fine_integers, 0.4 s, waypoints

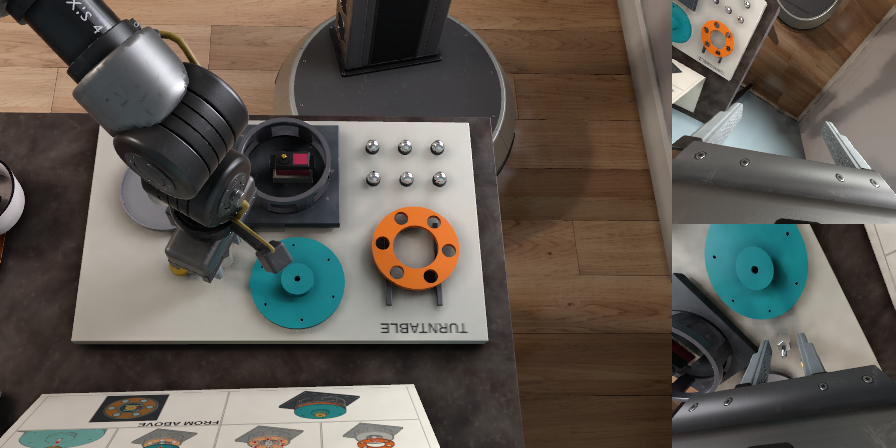R 499 -404 796, 0 0 -100, 81 -59 0, 36. L 566 79 1103, 0 0 -100, -17 98 0, 110. Camera 782 -359 1564, -35 11 -93, 21 98 3
49929,-40353,79622,27973,14239,-45,3639,56636,7909,110330,2733,-31291,40,11000

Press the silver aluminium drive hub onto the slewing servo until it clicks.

49917,-40279,79106,27955,14247,5,3639,56616,7936,110350,2731,-31291,41,11000
